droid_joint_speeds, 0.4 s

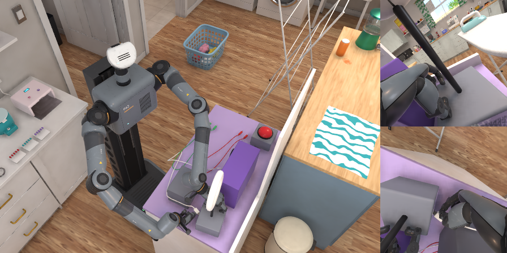R joints 61 52 -91 59 -36 57 -94, 610 -120 909, 2 97 -23, -13 -23 -97, 0, tips 26 57 115, 25 67 125, 6 44 75, -13 40 67. L joints 88 13 -98 53 -132 64 -75, 692 -44 929, 25 0 -97, -88 -42 -22, 18, tips 17 -21 106, 26 -68 109, 6 -44 75, -13 -40 67. Torso joints 725. Base. Camera 1041 -642 2421, -42 47 -78, 74 67 1

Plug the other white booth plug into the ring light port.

[0.00, 0.00, 0.00, 0.00, 0.00, 0.00, 0.00, 1.00, 0.000, 0.000, 0.000, 0.000, 0.000, 0.000, 0.000, 0.000, 0.000, 0.000, 0.000, 0.000, 0.00, 0.00, 0.00, 0.00, 0.00, 0.00, 0.00, 0.76, 0.000, 0.000, 0.000, 0.000, 0.000, 0.000, 0.000, 0.000, 0.000, 0.000, 0.000, 0.000, 0.000, 0.000, 0.000, 0.000]
